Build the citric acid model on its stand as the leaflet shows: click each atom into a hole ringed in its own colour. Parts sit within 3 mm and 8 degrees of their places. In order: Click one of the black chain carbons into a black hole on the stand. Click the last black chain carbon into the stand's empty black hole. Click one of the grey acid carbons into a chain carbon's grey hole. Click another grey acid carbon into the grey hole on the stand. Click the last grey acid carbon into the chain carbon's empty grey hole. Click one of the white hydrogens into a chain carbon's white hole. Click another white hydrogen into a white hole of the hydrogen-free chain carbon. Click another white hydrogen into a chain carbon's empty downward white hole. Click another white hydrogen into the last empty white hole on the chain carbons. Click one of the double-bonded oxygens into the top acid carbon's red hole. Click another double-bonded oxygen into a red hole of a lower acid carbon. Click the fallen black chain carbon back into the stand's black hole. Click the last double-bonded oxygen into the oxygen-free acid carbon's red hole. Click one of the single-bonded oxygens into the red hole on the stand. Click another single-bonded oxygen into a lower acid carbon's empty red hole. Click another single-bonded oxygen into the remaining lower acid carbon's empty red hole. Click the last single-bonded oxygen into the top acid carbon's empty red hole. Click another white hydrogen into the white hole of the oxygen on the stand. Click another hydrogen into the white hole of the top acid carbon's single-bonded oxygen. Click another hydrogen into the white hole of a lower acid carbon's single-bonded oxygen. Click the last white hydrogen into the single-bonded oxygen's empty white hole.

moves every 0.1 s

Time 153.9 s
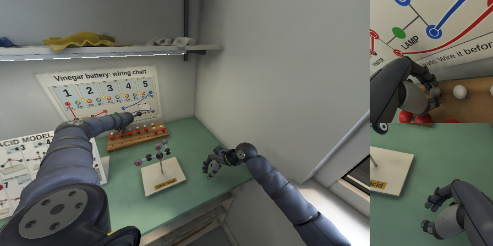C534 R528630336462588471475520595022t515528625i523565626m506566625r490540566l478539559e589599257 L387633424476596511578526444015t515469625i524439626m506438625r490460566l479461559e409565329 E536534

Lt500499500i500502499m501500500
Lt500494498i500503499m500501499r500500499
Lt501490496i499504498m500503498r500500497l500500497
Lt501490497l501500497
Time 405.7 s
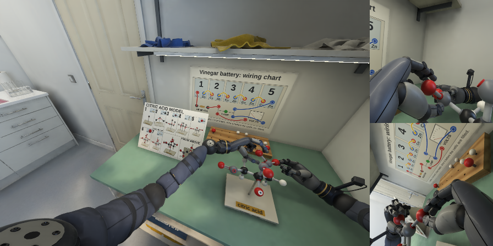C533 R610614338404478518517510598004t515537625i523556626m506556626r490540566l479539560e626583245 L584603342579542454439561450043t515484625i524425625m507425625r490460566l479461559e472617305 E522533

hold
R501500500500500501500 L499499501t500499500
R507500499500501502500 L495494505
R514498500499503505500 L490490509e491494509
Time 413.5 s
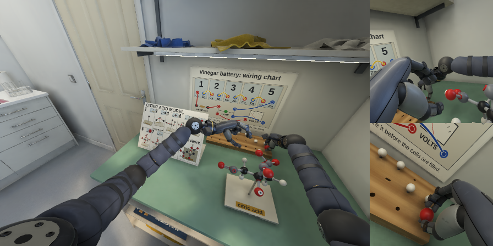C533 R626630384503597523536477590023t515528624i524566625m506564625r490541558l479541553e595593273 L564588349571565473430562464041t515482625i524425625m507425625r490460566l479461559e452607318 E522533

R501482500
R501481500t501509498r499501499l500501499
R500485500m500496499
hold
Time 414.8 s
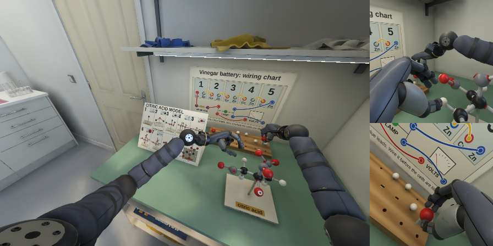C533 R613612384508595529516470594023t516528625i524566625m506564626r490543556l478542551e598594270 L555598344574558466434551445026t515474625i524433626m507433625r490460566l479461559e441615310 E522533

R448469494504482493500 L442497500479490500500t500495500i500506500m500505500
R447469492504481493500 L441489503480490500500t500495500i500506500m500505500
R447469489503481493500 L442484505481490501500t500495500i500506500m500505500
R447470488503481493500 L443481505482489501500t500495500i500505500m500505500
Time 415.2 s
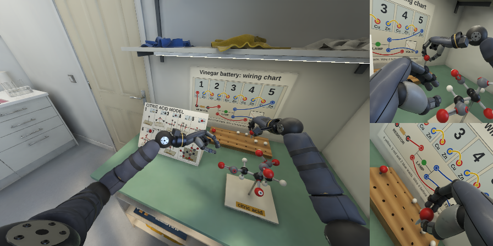C533 R590598380509592537486464592023t516528625i524566625m506564626r490543556l478542551e598596269 L531594345580548462445531422013t515468625i524441626m507439625r490460566l479461559e419613303 E522533

R447470487503482493500 L443480505482489501500t500495500m500504500e449476486
R447471486503482493500 L443480505482489502500t500491497i499505498m499504498l500500499
R448471485502482493500 L447480505483489502500t500497500i500501500m500501500l500501500
R449472485502483492500 L453481503484489502500i500499500
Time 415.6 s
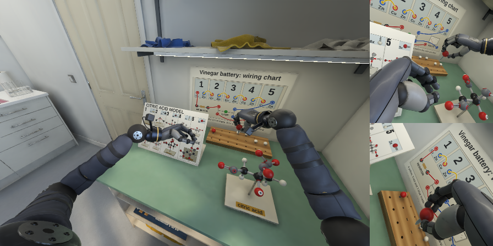C533 R567586375509590543458464583022t516528625i524566625m506564626r490543556l478542551e597594272 L507585348585540466460507409001t515460623i524446625m506444624r490460566l479461559e398602297 E522533

R451474485502484493500e502480510 L460483503486490502500l500500501
R454478485501485494500e505477509 L467485503488492503500
R461481486501487495500e505476508 L475488503491494502500
R466485489501489495500e501481507 L482491502493495502500
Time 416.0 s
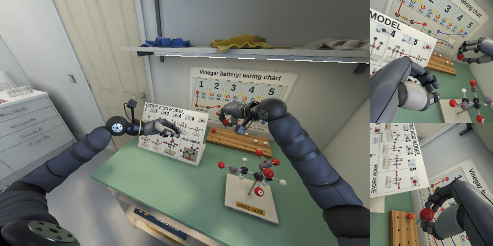C533 R547575368508588548437467570022t516528625i524566625m506564626r490543556l478542551e597585276 L492579349588537470472489405004t515462625i524444625m507443625r490460566l479461560e386590291 E522533

R474489492501492496500e497487507 L489495501495497501500
R479493493500494498500
R487495496500496499500 L499499500500500500500
Rt499509498r500500499
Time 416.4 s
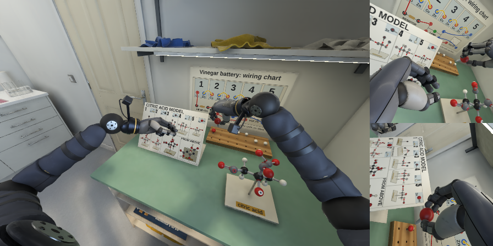C533 R538572365507587549429470564022t516528625i524566625m506564626r490543556l478542551e596581278 L489577349589536471475485404004t515462625i524444625m507443625r490460566l479461560e384587290 E522533

hold
hold
hold
hold
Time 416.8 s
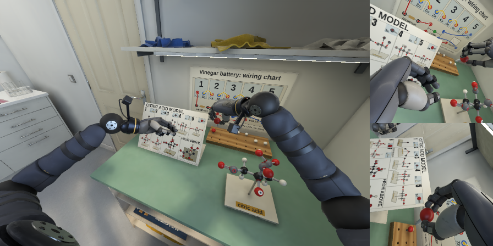C533 R538572366507587549429470563023t515528625i524566625m506564626r490543556l478542551e596581278 L489577349588536471475485404004t515462625i524444625m507443625r490460566l479461560e384587290 E522533

B500500494
R500500499 B500500484
L501500500 B500500471
R503500499 L503500500 B500500460
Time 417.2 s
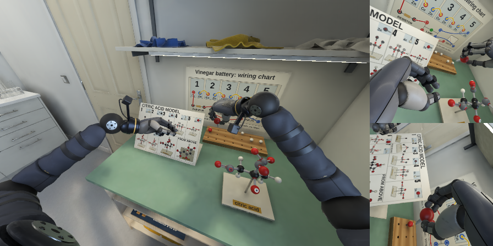C533 R538572365507587549429470563023t515528625i524566625m506564626r490543556l478542551e596581278 L489577349589536471475485404004t515462625i524444625m507443625r490460566l479461560e384587290 E522533

Rt501510498i499495499 B500500450
B500500442
L501500499 B500500435
R501500499 L501500499 B500500429
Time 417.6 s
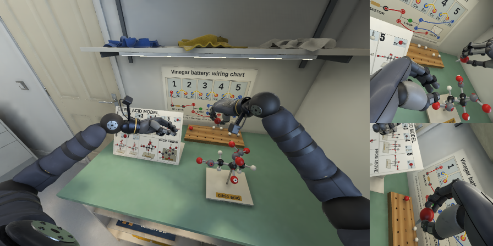C533 R538572365507587549429470563023t515528625i524566626m506564626r490543556l478542551e598581275 L489577349589536471475485404004t515462625i524444625m507443625r490460566l479461560e386587293 E522533

B500500425
B500500422
B500500421
B500500422
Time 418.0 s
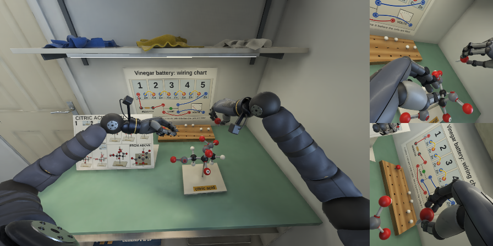C533 R538572365507587549429470563023t515528625i524566626m506564626r490543556l478542551e596581278 L489577349588536471475485404004t515462625i524444625m507443625r490460566l479461560e384587290 E522533

B500500425
B500500430
B500500437
B500500444
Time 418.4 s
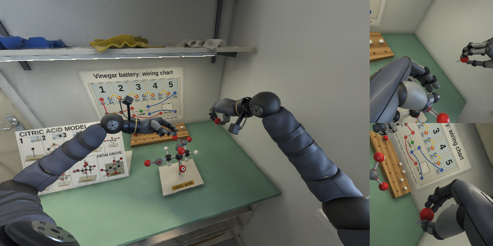C533 R538572365507587549429470563023t515528625i524566626m506564626r490543556l478542551e597581276 L489577349588536471475485404004t515462625i524444625m507443625r490460566l479461560e386587292 E522533

R499499500 B500500453
B500500463
B500500475
R498500500 L498500500 B500500486
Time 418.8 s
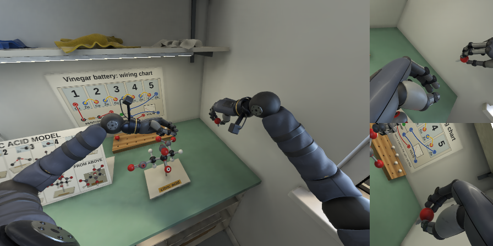C533 R538572365507587549429470563023t515528625i524566626m506564626r490543556l478542551e596581278 L489577349588537471475485404004t515462625i524444625m507443625r490460566l479461560e384587290 E522533

R497500500t502509497 L497500500
hold
hold
hold
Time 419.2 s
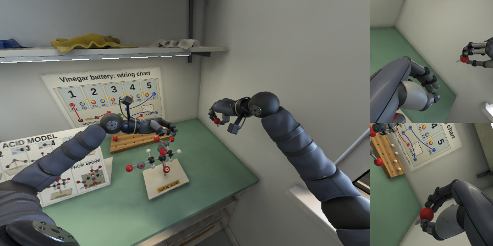C533 R538572365507587549429470563022t516528624i524566626m506564626r490543556l478542551e596581278 L489577349588536471475485404004t515462625i524444625m507443625r490460566l479461560e384587290 E522533

hold
R492501493501496499500 L490503501496499499500
R481503485502492497500 L477507501492497497500
R470505477503487496500 L463513500488495495500
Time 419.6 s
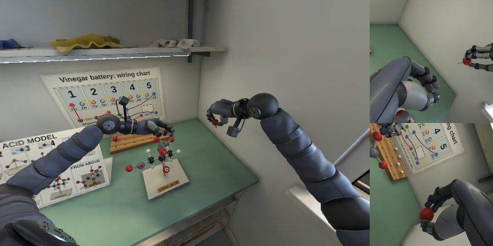C533 R534572362506586551425470559022t516528624i524566626m506564626r490543556l478542551e595582278 L484578349590533471476480405004t515462625i524444625m507443625r490460566l479461560e382588286 E522533

R463505471503484496500 L452517498485493494500
R459506465503481495500 L444521494483492493500
R456508462504479494500t499509498i499494498 L441524489483491492500
R456510460504478495500 L441527483483491491500
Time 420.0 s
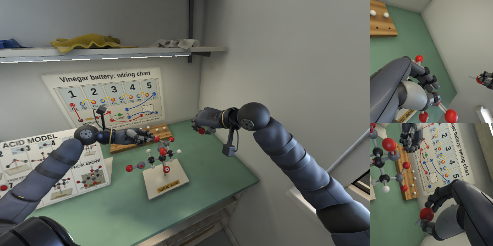C533 R516575348498583556410474534022t516528624i524566626m506564626r490543556l478542551e594585278 L462586347596517476485460410004t515462625i524444625m507443625r490460566l479461560e382600267 E522533

R456510458504478496500 L442529480483490492500
R458512457505477497500 L444531478483490492500
R460515457505476498500 L448533476484490492500
R462519458506475499500 L458535476485491492500
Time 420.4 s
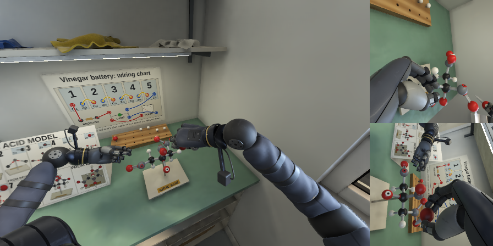C533 R497581330482579559402478500022t515528624i524566625m506564626r490543556l478542551e590590278 L437599339599500490492440420004t515462625i524444625m507443625r490460566l479461560e386608246 E522533

R462522462507474502500 L469536478486493493500
R461522472508475504500 L483533485488495493500
R461521483509476505500 L494528492490496494500
R463518492509478506500 L504518497494498496500
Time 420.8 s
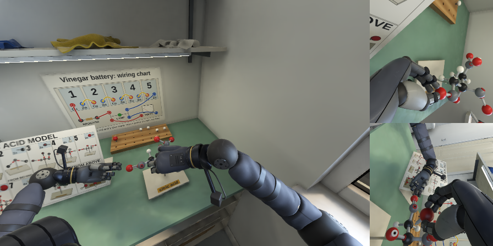C533 R479589317457570557411477461022t515528624i524566625m506564626r490543556l478542551e584598276 L428612332599489500492428432004t515462625i524444625m507443625r490460566l479461560e390611236 E522533

R467515498508481506500 L510507500
R475512502507486505500 L509501500499500500500
R481511505506490504500
R487510507503494502500e490501503
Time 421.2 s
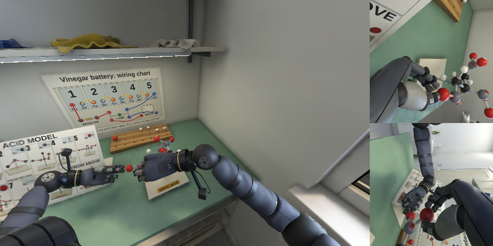C533 R467595317440561552424476440022t515528624i524566625m506564626r490543556l478542551e576603276 L431614332599487501491426433004t515462625i524444625m507443625r490460566l479461560e391612235 E522533

R491508508501497501500e497493506
R496505506e501493504
hold
hold
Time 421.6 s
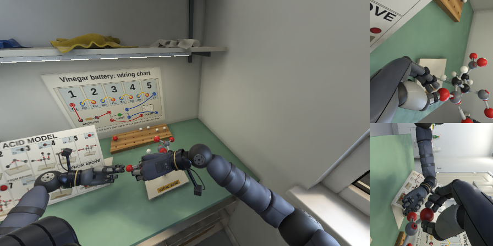C533 R464597320438560551426476438022t515528624i524566625m506564626r490543556l478542551e575601277 L431614332599487501491426433004t515462625i524444625m507443625r490460566l479461560e391612235 E522533

hold
hold
hold
R501500501t502509498i499495499m500495498
L501500500
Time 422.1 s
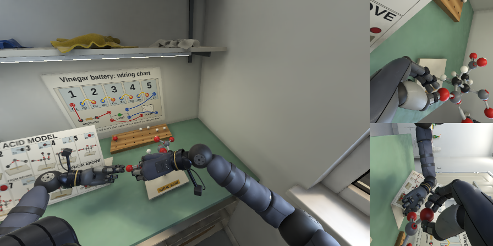C533 R464597320438560551426476438022t515528624i524566625m506564626r490543556l478542551e575601277 L431614332599487501491426433004t515462625i524444625m507443625r490460566l479461560e391612235 E522533

hold
hold
hold
R500500500502499498500 L506499501
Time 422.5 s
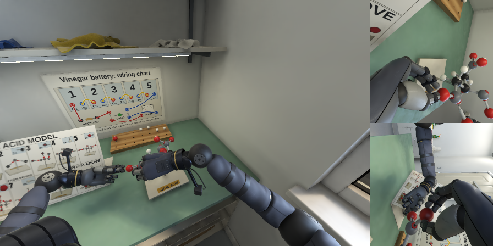C533 R464597320438560551426476438022t517528624i524566625m506564625r490543556l478542551e575601277 L432614332599487501491426433004t515462625i524444625m507443625r490460566l479461560e391612235 E522533

R500500501503497497500t499510498m500496499e502489506 L511498501
R499500501504497497500e503486507 L511498501
R499501502503497498500e503488506 L508498500
R499502502502498499500 L504499499
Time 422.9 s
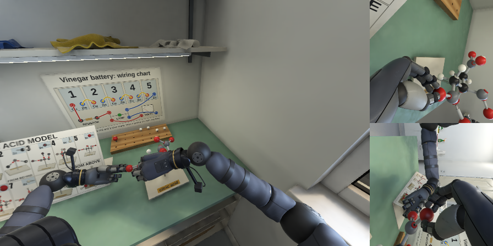C533 R464598320438560551427482434022t516528624i524566625m506564626r490543556l478542551e576596280 L435614333599488501491426433004t515462625i524444625m507443625r490460566l479461560e391612235 E522533

R499502503
R499502502
R499502502e501494503 Lt499501499m500502499
R499502502e502491504
